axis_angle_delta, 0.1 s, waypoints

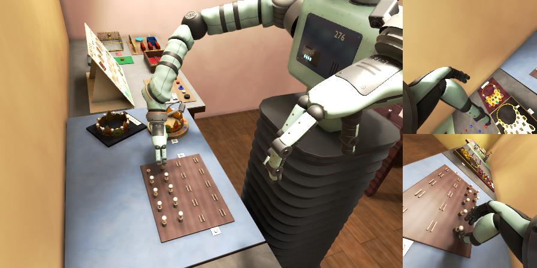R 479 -101 59, 0 0 -100, 28 96 0, 27, tips 12 20 104, 20 60 105, 5 59 105. L 420 374 462, 0 0 -100, -100 0 0, 81, tips 13 10 103, 18 -89 104, 3 -90 105. Base. Camera 615 533 651, -31 -73 -61, -94 34 6

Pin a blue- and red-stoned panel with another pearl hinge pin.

right position: 0.0 0.2 -1.1; rotation: 0.23 -0.97 -0.08 0.6; gripper: 2.7; thumb: 0.0 0.0 0.0; index: 0.0 0.0 0.0; middle: 0.0 0.0 0.0
left position: -0.1 -0.1 0.0; rotation: -0.12 0.99 -0.04 0.1
base: 0.0 0.0 0.0
